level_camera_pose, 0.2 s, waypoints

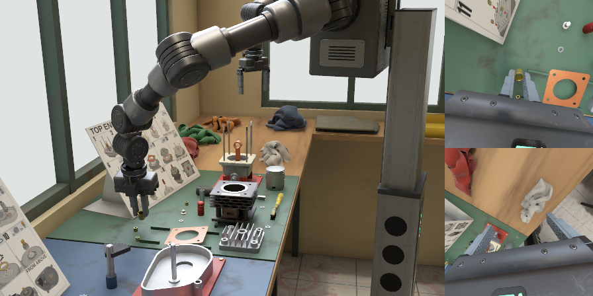R 117 346 1998, 0 100 0, 82 0 57, 110. L -235 572 1341, 4 98 21, 97 1 -23, 18. Base. Camera 1435, 0 28 96, 100 1 0
R529587749500600500582500557110 L441643585504598521597501477018 B500500500

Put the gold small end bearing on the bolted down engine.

R529587750 L452639597510590542597500477015
